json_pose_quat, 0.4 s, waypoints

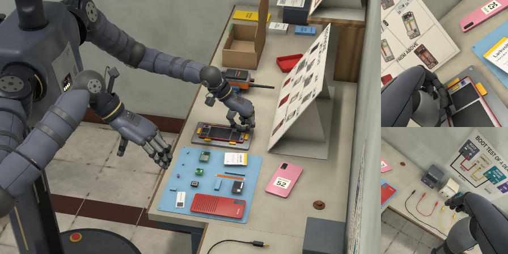R 427 -282 367, 0 0 -100, 100 0 0, 96, tips 15 -12 123, 21 106 124, 4 106 125, -13 107 122, -28 104 102. L 565 301 13, 2 0 -100, -100 1 -2, 0, tips 17 -39 105, 20 -51 106, 6 -44 74, -10 -40 65, -21 -39 59. Base. Camera 841 -1369 1339, -21 76 -61, 97 23 -4
{"right": {"position": [0.427, -0.282, 0.367], "rotation": [0.000, 0.707, 0.707, 0.001], "gripper": 0.096, "thumb": [0.015, -0.012, 0.123], "index": [0.021, 0.106, 0.124], "middle": [0.004, 0.106, 0.125], "ring": [-0.013, 0.107, 0.122], "little": [-0.028, 0.104, 0.102]}, "left": {"position": [0.565, 0.301, 0.013], "rotation": [0.005, -0.704, 0.710, -0.006], "gripper": 0.000, "thumb": [0.017, -0.039, 0.105], "index": [0.020, -0.051, 0.106], "middle": [0.006, -0.044, 0.074], "ring": [-0.010, -0.040, 0.065], "little": [-0.021, -0.039, 0.059]}, "base": [0.000, 0.000, 0.000]}

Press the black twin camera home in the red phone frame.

{"right": {"position": [0.429, -0.282, 0.366], "rotation": [0.000, 0.707, 0.707, 0.000]}, "left": {"position": [0.563, 0.300, -0.011], "rotation": [0.001, -0.704, 0.710, 0.001], "thumb": [0.017, -0.043, 0.104], "index": [0.020, -0.048, 0.105], "middle": [0.006, -0.044, 0.068], "ring": [-0.009, -0.040, 0.060], "little": [-0.020, -0.039, 0.055]}, "base": [-0.001, 0.000, -0.001]}
